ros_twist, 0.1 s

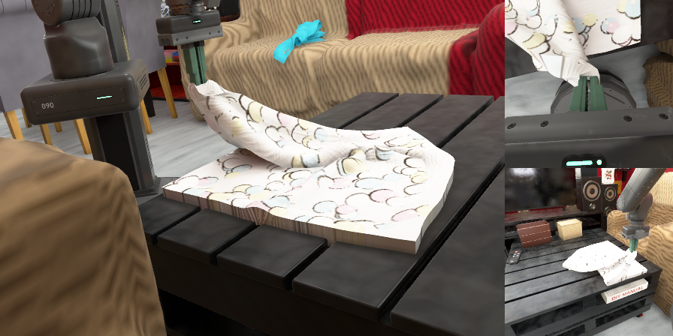R 397 283 651, 1 -1 -100, 59 -81 1, 3. Camera 1322 308 804, -94 5 -34, 10 99 -13

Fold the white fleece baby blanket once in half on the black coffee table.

twist: {linear: {x: 0.119, y: -0.131, z: -0.134}, angular: {x: 0.00, y: 0.02, z: -0.56}}
gripper: {position: 0.006}
